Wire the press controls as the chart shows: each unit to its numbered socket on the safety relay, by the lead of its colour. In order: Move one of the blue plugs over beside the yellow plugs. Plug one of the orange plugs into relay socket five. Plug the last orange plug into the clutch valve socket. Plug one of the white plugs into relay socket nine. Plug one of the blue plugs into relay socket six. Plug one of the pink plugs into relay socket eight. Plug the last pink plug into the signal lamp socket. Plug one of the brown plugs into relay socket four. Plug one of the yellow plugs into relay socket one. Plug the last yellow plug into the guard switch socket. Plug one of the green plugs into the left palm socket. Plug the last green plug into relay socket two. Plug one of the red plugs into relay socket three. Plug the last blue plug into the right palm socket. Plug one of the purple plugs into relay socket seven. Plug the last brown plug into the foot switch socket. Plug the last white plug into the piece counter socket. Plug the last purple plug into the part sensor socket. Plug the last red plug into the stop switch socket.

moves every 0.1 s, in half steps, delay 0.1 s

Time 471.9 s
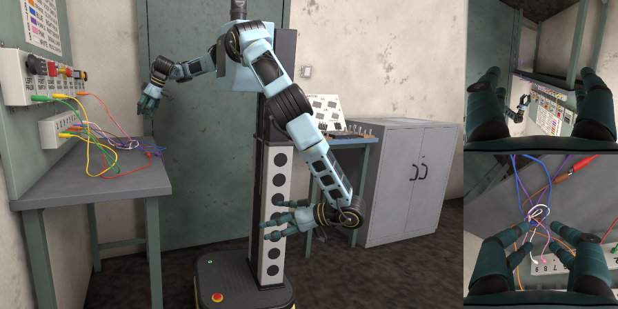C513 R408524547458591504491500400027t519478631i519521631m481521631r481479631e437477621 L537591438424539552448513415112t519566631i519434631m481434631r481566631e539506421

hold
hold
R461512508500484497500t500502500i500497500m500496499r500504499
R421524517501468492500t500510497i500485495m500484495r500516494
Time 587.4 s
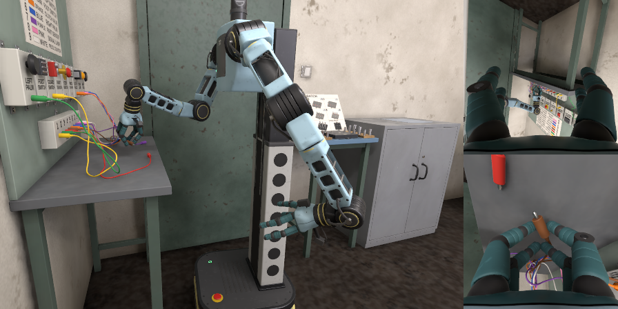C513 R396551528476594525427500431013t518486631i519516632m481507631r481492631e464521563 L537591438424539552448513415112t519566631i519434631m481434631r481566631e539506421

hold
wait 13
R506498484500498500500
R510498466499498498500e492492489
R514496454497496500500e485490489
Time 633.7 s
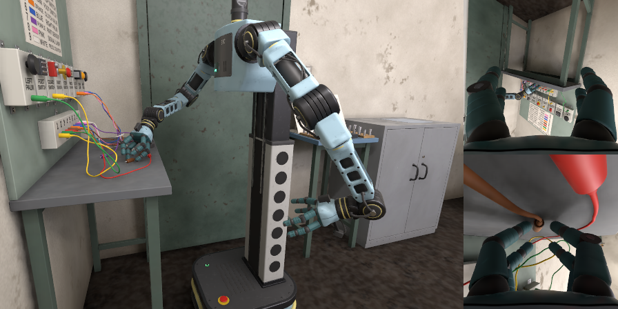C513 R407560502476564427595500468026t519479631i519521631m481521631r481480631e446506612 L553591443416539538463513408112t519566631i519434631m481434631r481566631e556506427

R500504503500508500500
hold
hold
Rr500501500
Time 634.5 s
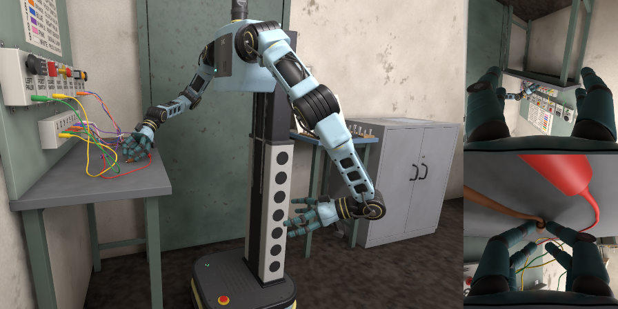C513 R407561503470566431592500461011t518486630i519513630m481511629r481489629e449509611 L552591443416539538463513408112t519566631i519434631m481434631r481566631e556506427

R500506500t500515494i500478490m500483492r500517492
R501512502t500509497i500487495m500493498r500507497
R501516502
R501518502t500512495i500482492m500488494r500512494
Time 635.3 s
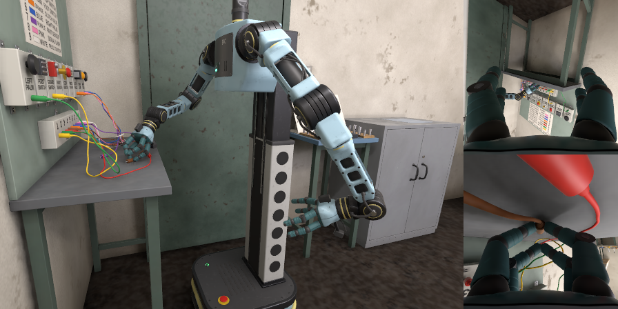C513 R407561502470566431592500461008t518487629i519511629m481506627r481495627e448509610 L553591443416539538463512408112t519566631i519434631m481434631r481566631e556506427

R500504503t501523487i500468479m500474481r500526481
R501488502500500500500
R503472498497498500500t500523488
R509456491497494500500
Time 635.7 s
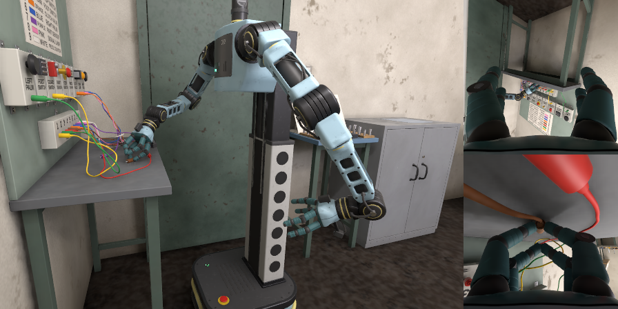C513 R407560502470566431592500461008t519488629i519511629m481505627r481495627e448509610 L552591443416539538464513408112t519566631i519434631m481434631r481566631e556506427

R516448481500488500500t500517492i500474485m500481488r500520487
R520448476503484500500t500511496i500482492m500489494r500512494
R516464481t500508497i500486494m500493496r500507496
R509482491502492499500t500509497
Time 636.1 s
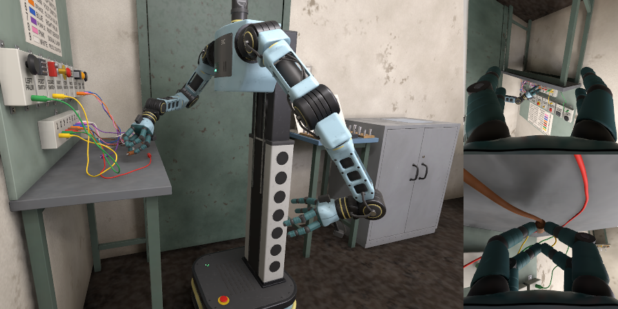C513 R409552499475567430594501467009t518487629i519512629m481506627r481495627e445507610 L553591443416539538463513408112t519566631i519434631m481434631r481566631e556506427

Rm500492496r500508496
R501500502
hold
hold
hold
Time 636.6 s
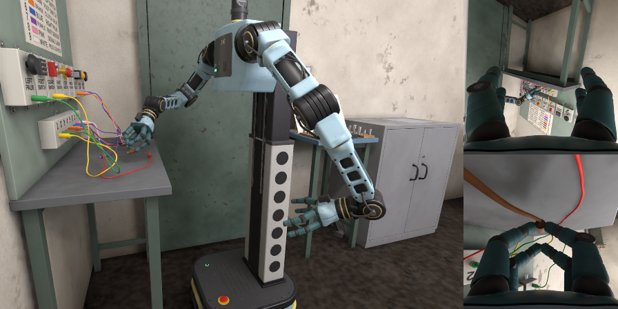C513 R410550498477567429595500469009t518487630i519512629m481506627r481495628e444506610 L552591443416539538463513408112t519566631i519434631m481434631r481566631e556506427

R506464481498506501500
R513430459498512501500
R517406444500514500500
R516400440500516500500t500511496i500483493m500490495r500510495
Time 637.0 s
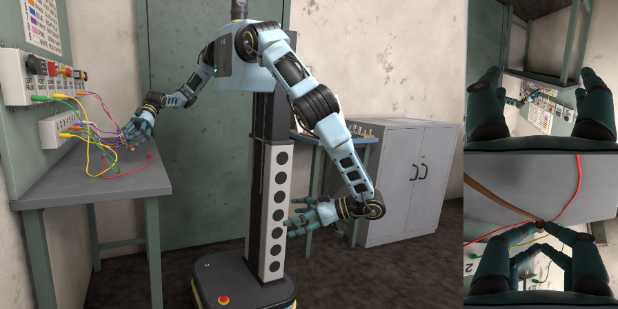C513 R411543494474567430594500465009t518487630i519512629m481506627r481495628e443507608 L552591443416539538463513408112t519566631i519434631m481434631r481566631e556506427

R512402438500518500500t500510496i500485494m500492496r500508496
R505404435498522501500
R497410433497530502500t500511495i500484492m500490495r500510494
R492414433497536502500t500514494i500480490m500486493r500514492
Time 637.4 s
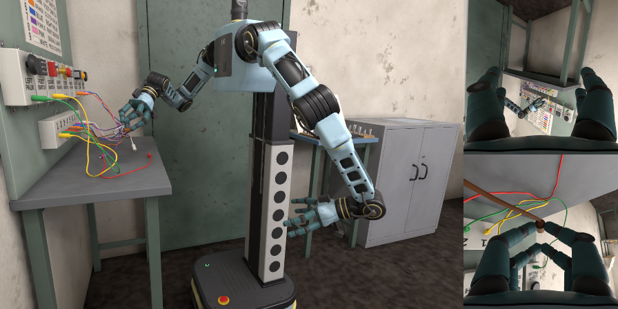C513 R412524481464567435588500452009t518487630i519512629m481506627r481495627e438512589 L552591443416539538463513408112t519566631i519434631m481434631r481566631e556506427

R486418432497540502500t500516492i500476487m500483490r500517490
R480422431497542502500t500519490i500473484m500479487r500520487
R470430433497544502500t500521489i500470482m500477485r500523485
R461438437497548502500t501523487i500468478m500474481r500526481
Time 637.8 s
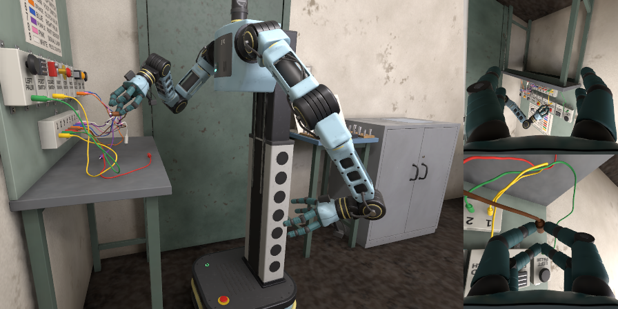C513 R409512470450565443575500434008t518488629i519511629m481506627r481495627e436511572 L552591443416539538463513408112t519566631i519434631m481434631r481566631e556506427

R449450448497552502500
R441464458497554502500t501524487i500467478m500473481r500527481
R434478466498554501500t500524487
R432486472500550503500
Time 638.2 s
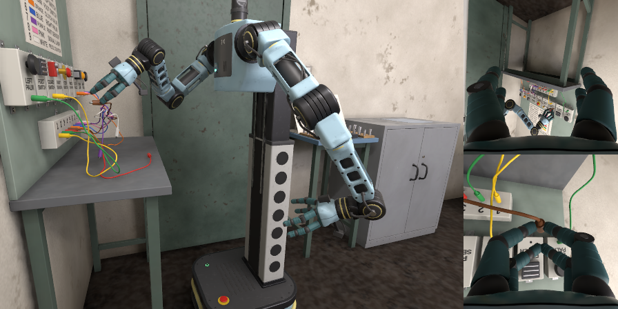C513 R399504461435565461551500414007t519488629i519510629m481505627r481495627e436505552 L552591443416539538463513408112t519566631i519434631m481434631r481566631e556506427

R434492476500534503500
R437498481
R438502482
R441504485
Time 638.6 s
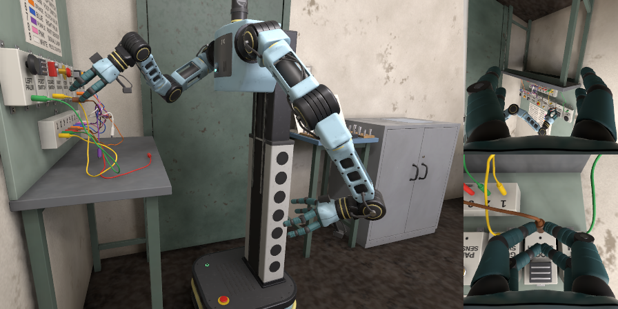C513 R387502456428564474534500406007t518488629i519510629m481505627r481496627e436497541 L552591443416539538463513408112t519566631i519434631m481434631r481566631e556506427

R459502490
hold
hold
hold
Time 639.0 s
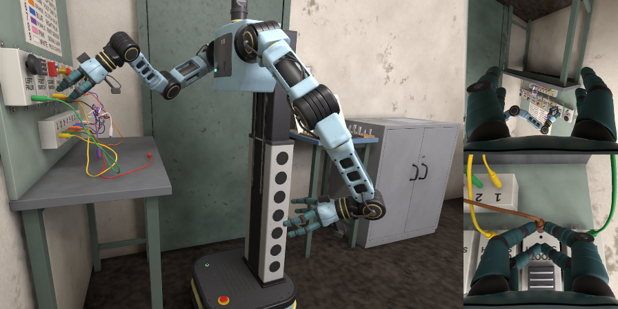C513 R381503454428564474534500406007t518488629i519510629m481505627r481496627e435494539 L552591443416539538463513408112t519566631i519434631m481434631r481566631e556506427

hold
hold
hold
hold
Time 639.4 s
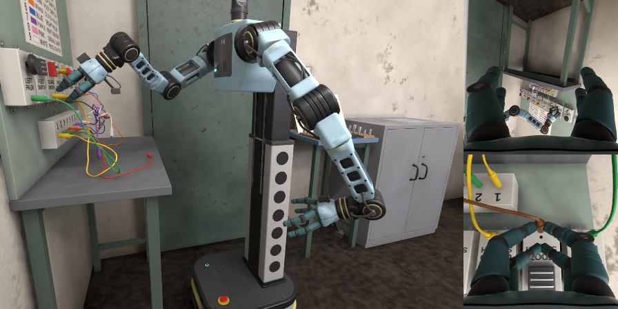C513 R381503454428564474534500406007t518488629i519510629m481505627r481496627e435494539 L552591443416539538463513408112t519566631i519434631m481434631r481566631e556506427

hold
hold
hold
hold
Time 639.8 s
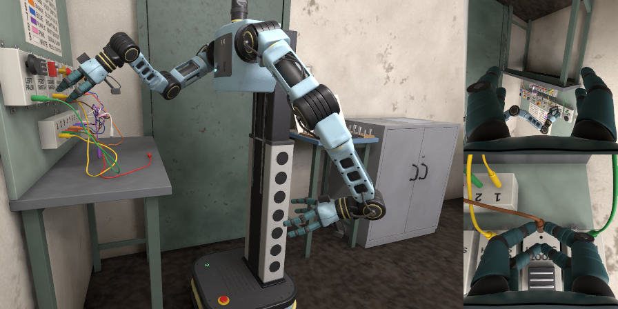C513 R381503454428564474534500406007t518488629i519510629m481505627r481496627e435494539 L552591443416539538463513408112t519566631i519434631m481434631r481566631e556506427

hold
hold
hold
hold
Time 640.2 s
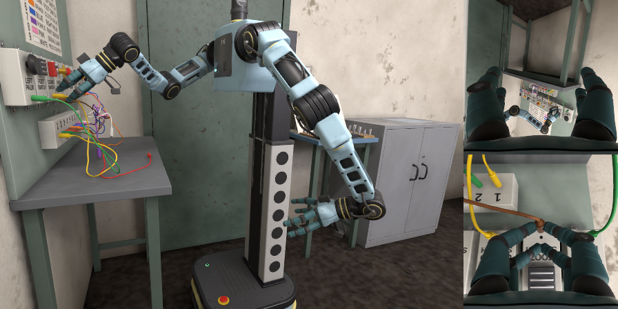C513 R381503454428564474534500406007t518488629i519510629m481505627r481496627e435494539 L552591443416539538463513408112t519566631i519434631m481434631r481566631e556506427

hold
hold
R493490497498504504500
R483484493497508510500
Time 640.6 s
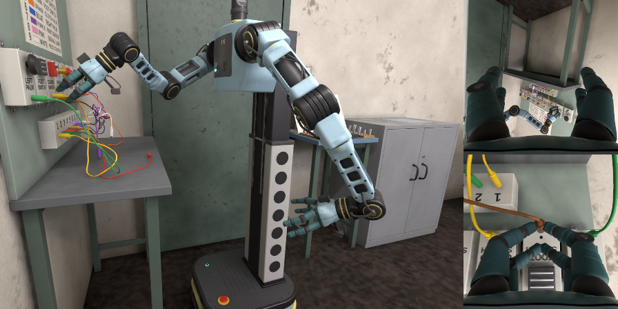C513 R381503454428564474534500406007t518488629i519510629m481505627r481496627e435494539 L552591443416539538463513408112t519566631i519434631m481434631r481566631e556506427

R479486491
R480492492496504505500
hold
hold
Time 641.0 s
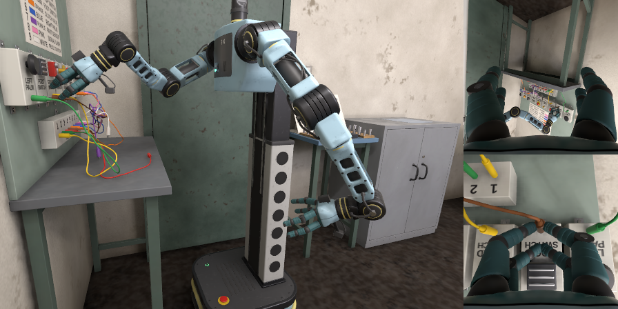C513 R377501452424560475531500405007t518488629i519510629m481505627r481496627e435491537 L552591443416539538463513408112t519566631i519434631m481434631r481566631e556506427

hold
hold
hold
hold
